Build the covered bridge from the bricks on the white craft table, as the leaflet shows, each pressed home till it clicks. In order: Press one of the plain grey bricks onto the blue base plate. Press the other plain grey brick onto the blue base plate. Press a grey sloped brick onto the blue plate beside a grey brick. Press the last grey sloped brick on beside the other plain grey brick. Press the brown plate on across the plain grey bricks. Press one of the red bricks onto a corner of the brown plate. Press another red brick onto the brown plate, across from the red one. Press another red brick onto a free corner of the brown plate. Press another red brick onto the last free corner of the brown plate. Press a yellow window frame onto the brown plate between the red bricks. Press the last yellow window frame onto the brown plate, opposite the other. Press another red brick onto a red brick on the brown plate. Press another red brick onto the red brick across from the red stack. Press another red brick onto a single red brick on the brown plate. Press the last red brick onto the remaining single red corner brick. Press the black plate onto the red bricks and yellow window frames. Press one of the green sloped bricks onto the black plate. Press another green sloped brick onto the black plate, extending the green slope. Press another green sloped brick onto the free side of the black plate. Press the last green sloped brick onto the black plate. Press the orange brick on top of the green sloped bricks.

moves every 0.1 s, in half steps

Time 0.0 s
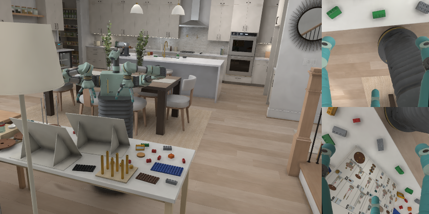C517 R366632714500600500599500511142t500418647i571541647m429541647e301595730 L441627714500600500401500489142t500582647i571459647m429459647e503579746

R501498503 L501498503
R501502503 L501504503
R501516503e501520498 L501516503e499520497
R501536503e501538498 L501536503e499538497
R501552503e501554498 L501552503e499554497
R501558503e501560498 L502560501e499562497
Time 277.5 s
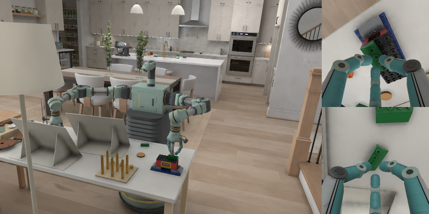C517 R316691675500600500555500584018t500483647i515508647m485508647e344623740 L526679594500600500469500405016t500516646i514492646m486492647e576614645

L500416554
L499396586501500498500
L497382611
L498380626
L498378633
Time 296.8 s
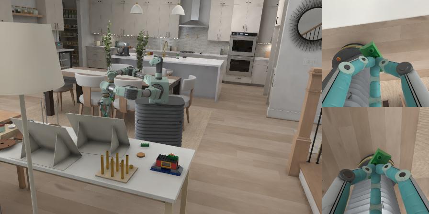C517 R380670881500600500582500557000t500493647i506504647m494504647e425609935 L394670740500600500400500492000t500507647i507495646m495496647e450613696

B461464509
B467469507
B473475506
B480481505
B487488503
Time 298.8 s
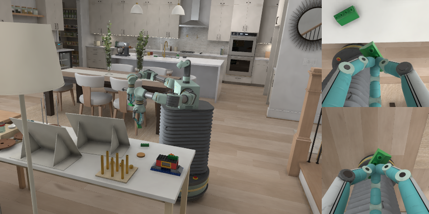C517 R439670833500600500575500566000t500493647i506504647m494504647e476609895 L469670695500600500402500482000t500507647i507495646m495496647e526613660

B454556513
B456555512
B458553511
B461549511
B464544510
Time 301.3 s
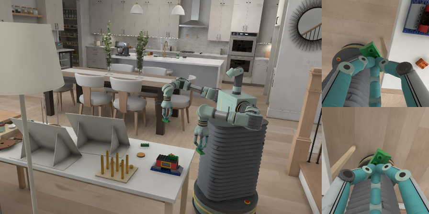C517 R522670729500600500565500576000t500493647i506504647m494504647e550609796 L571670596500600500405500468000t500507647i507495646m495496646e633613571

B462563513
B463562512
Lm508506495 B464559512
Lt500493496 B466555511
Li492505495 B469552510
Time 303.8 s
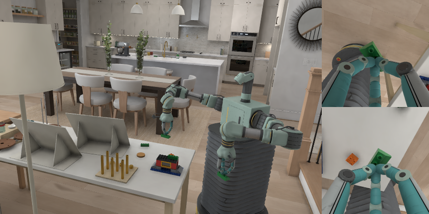C517 R514670653500600500550500586000t500493647i506504647m494504647e535609722 L586671530500600500413500452000t500507647i507495646m495496647e657613515

B522497506
B512498503
hold
hold
hold
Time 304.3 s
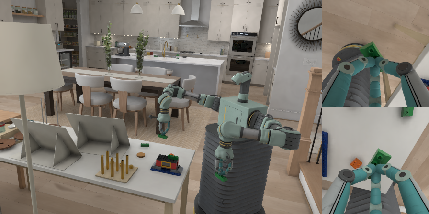C517 R511670651500600500550500587000t500493647i506504647m494504647e529609719 L584670529499600500413500451000t500507647i507495646m495496647e653612513

hold
hold
hold
hold
hold
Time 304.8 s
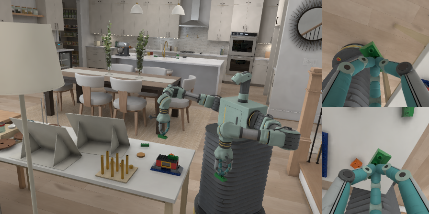C517 R510670650500600500550500587000t500493647i506504647m494504647e528609719 L583670529500600500413500451000t500507647i507495646m495496647e652613513

R503494464500496500500
R503494422500492500500
R504492376500486500500
R505490346500482500500
R506488330500478500500
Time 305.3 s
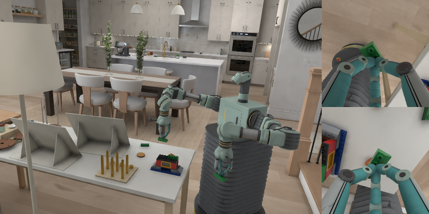C517 R510669632500600500543500590000t500493647i506504647m494504647e527608704 L583670529500600500413500451000t500507647i507495646m495496647e652613513

R508490327499478502500
R507494335499480502500
R507500352499482502500
R505510388
R504520425497492501500
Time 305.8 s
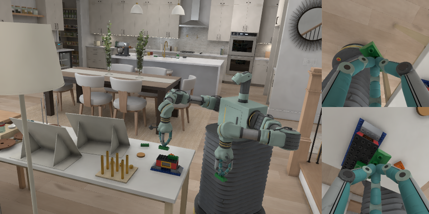C517 R511669603500600501532499595000t500493647i506504647m494504647e531608672 L583670528500600500413500451000t500507647i507495646m495496647e652613513

R502520462
R501516484
hold
hold
hold
hold
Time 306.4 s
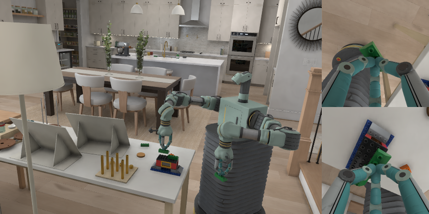C517 R511672599500600500531500595000t500493647i506504647m494504647e532610667 L583670529500600500413500451000t500507647i507495646m495496647e652612513

hold
R498504503500498500500
R494512501
R494520501499498502500
R497524501
R502524501
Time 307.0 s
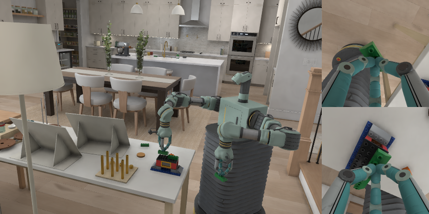C517 R510675599499600500530501595000t500493647i506504647m494504647e532612667 L583670529500600500413500451000t500507647i507495646m495496647e652613513

R505520503
R505516503
R505512503
hold
hold
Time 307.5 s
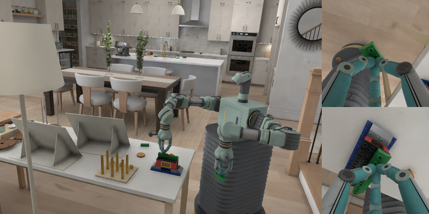C517 R511678599499600499530501595000t500493647i506504647m494504647e531614667 L583670529500600500413500451000t500507647i507495646m495496647e652613513

hold
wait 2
R502506504
R502514504
R502522504
R501528506
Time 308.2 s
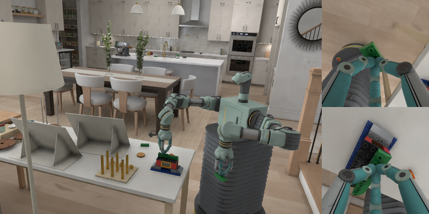C517 R511679598499600499530502595000t500493647i506504647m495504647e531615667 L584670529500600500413500451000t500507647i507495646m495496647e652612513

R503534507
R503538507
R503542507
R503546507
R501548506
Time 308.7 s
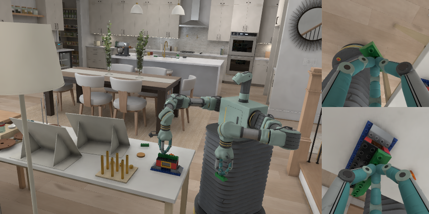C517 R511680599498600498530503595000t500493647i506504647m495504647e531616668 L584670529500600500413500451000t500507647i507495646m495496647e652613513

R501550506
hold
R501548506
R501538506
R502524504
R502510504
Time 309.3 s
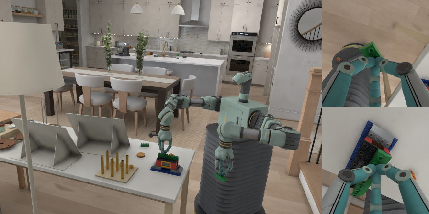C517 R511680599498600498530502595000t500493647i506505647m495504646e531616667 L584670529500600500413500451000t500507647i507495646m495496647e652613513

R501500503
R502498504
hold
R502498504
hold
hold
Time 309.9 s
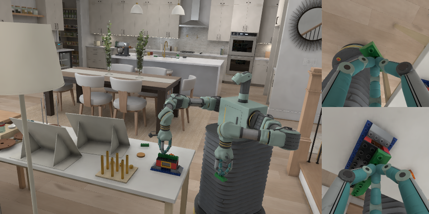C517 R511680599499600499530501595000t500493647i506504647m495504647e531615667 L583670529500600500413500451000t500507647i507495646m495496647e652613513

L475496529500520500500
R501496503t500505496i493495495m507495495 L448496555500542500500
Rt500497498i502500498m498500498 L423494579500568500500
R500492504t500491500i508504500m492504500 L412492589500586500500
R497480512t500491500i508504500m492505500 L413492592500596500500
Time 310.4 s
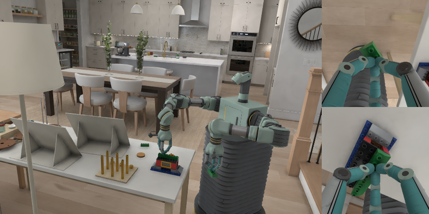C517 R511680599499600499530501595004t500489646i508505646m492505646e531615667 L574670538500600500403500477000t500507647i507495646m495496647e641610516

R493468526500498500500m493504501 L418492588500602500500
R479468560501494498500 L424494582500604500500
R462480596501490498500 L426494579499604502500
R448494630501484498500 L430494576499604502500
R438506650501480498500 L430494576499604502500
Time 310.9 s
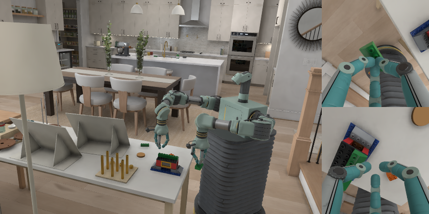C517 R505676613500600500525500597018t500483646i514508646m485509647e529612678 L557669555500600500414500550000t500507647i507495646m495496647e622606524

R437512661501476498500 L431494575500604500500
R434514664500474500500 L431494575502604501500
R434516664500472500500 L429494574502604501500
R434518664500470500500 L428494575502604501500
R434522664500472500500 L423496579499604502500
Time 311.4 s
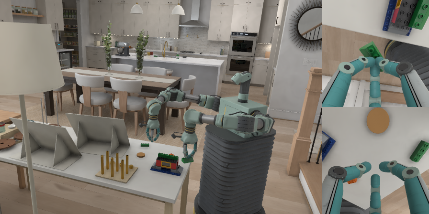C517 R491679644500600500507500600018t500483646i514508646m485509647e526612704 L543668569500600500466500594000t500507647i507495646m495496647e607604535

R437526661500474500500 L418496584499604502500
R440532651500478500500 L415498589499600502500
R448538635502482501500 L415502589500590500500
R463548599 L429512574502568501500
R477554561502494501500 L448522555502544501500
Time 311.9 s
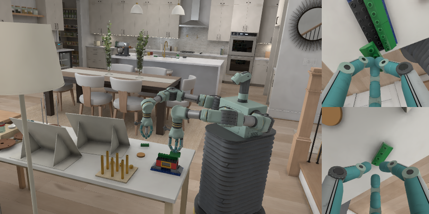C517 R481686669500600500494500600018t500483646i514508646m485509647e528616722 L528669584501600500521500598000t500507647i507495646m495496647e591603553

R491542530 L472522530
R498524511 L489516514
L498506503499504502500
hold
hold
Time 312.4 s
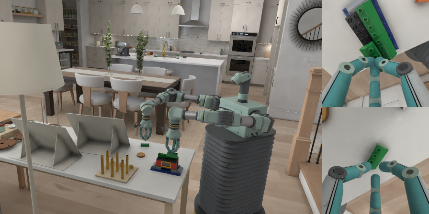C517 R480691673500600500493500600018t500483646i514508646m485509647e528619723 L524672588500600500531500595000t500507647i507495646m495496647e588606557

hold
R503498499
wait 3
R504496498
R505496496 L506498499
hold
hold
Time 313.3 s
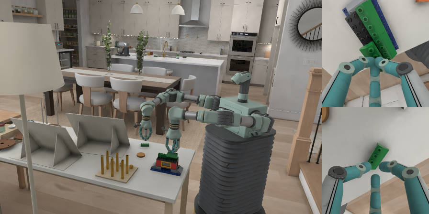C517 R480691673500600500493500600018t500483646i514508646m485509647e528619723 L524672588500600500531500595000t500507647i507495646m495496647e588606557

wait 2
L502504497
L500512496500502500500
L500520496
L501524498
L503524502
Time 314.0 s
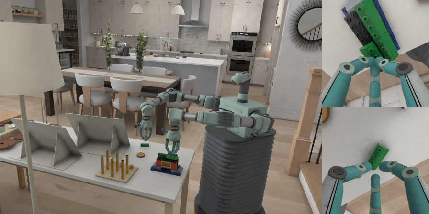C517 R480691673500600500493500600018t500483646i514508646m485509647e528619723 L524674587500600500532500595000t500507647i507495646m495496647e587607557

L505520503
R503496499 L506514501
L507510500
hold
hold
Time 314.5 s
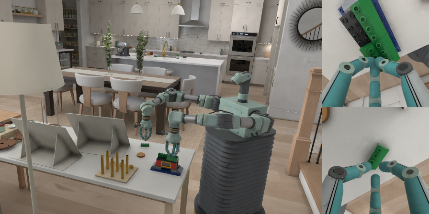C517 R480691673500600500493500600018t500483646i514508646m485509647e528619723 L524678587500600500532500595000t500507647i507495646m495496647e587609557

hold
L503498499
hold
hold
L503496499
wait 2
L502496501
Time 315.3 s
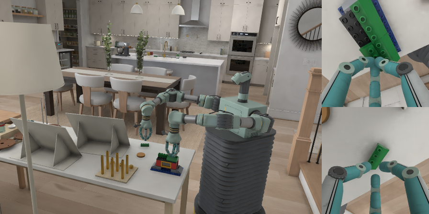C517 R480691673500600500493500600018t500483646i514508646m485509647e528619723 L524678587500600500532500595000t500507647i507495646m495496647e587609557

hold
L502500501
L503506499
L503516499
L504520498
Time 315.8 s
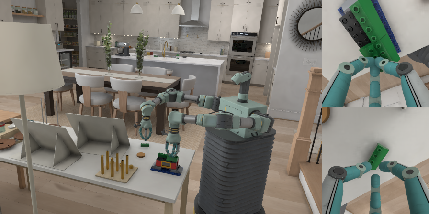C517 R480691673500600500493500600018t500483646i514508646m485509647e528619723 L524679588500600500532500595000t500507647i507495646m495496647e587610557

L502526497
L502530497
L502536497
L503540495
L500540496
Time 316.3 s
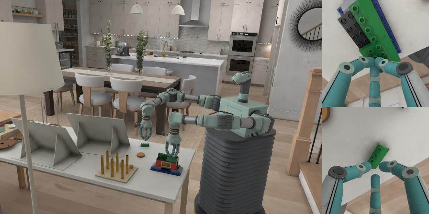C517 R480691673500600500493500600018t500483646i514508646m485509647e528619723 L524680588499600500532500595000t500507646i507495646m495496646e587611557

L501544494
L500546496
hold
hold
L502534497
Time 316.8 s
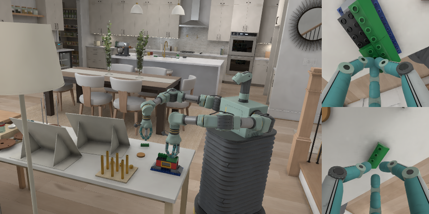C517 R480691673500600500493500600018t500483646i514508646m485509647e528619722 L524680588499600500532500595000t500506646i507495646m495495646e587611557

L502522497
L504508498
L503498499
L503496499500500500500
hold
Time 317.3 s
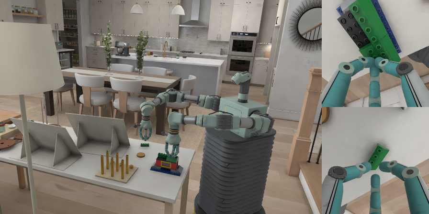C517 R479691673500600500493500600018t500483646i514508646m485509647e528619722 L524680588500600500532500595000t500507646i507495646m495496646e587610557

L504496500
hold
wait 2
L503496499t500493496i491506494m509507494
L503494499t500500498i498503497m502503497
Lt500507500i505498500m493498500
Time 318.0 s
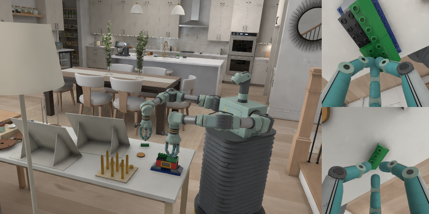C517 R480691673500600500493500600018t500483646i514508646m485509647e528619723 L524680588500600500532500595000t500508646i507495646m494496646e587610556

L506490499t500510500i508496500m491496500
L514474497i507496501
L527452491
L556430481
L587416469
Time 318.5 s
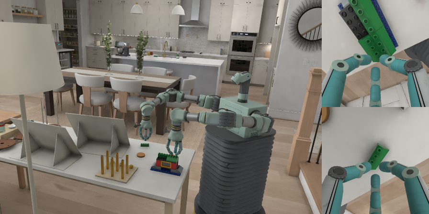C517 R480691673500600500493500600018t500483646i514508646m485509647e528619723 L528672586500600500532500595017t500517646i514492646m486492646e590606554

L614408460
L627406454
L635406452
L638408451
L638408451
